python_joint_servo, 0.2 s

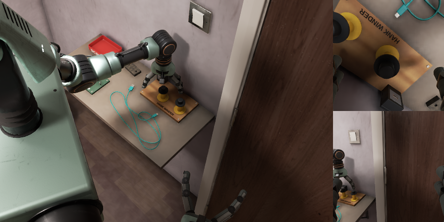R joints -32 9 126 99 -40 0, 410 -94 335, 70 71 7, 71 -70 4, 126, tips 0 -75 146, 12 74 147, -12 74 147. L joints 17 28 71 26 -89 -37, 492 449 83, 0 0 -100, -88 47 0, 126, tips 0 74 146, 12 -72 147, -12 -73 147. Torso joints 882. Base. Camera 134 -403 1195, 24 54 -81, 93 -38 2
right.servo_j([-0.552, 0.152, 2.203, 1.721, -0.703, -0.008])
right.gripper.move(0.126)
right.move_thumb(0.000, -0.075, 0.146)
right.move_index(0.012, 0.074, 0.147)
right.move_middle(-0.012, 0.074, 0.147)
left.servo_j([0.292, 0.482, 1.233, 0.456, -1.557, -0.649])
left.gripper.move(0.126)
left.move_thumb(0.000, 0.074, 0.146)
left.move_index(0.012, -0.072, 0.147)
left.move_middle(-0.012, -0.073, 0.147)
torso.move(0.882)
base.move(0.000, 0.000, 0.000)

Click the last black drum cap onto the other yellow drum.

left.servo_j([0.277, 0.515, 1.306, 0.491, -1.612, -0.633])
left.gripper.move(0.108)
left.move_thumb(0.000, 0.063, 0.146)
left.move_index(0.012, -0.062, 0.147)
left.move_middle(-0.012, -0.062, 0.147)
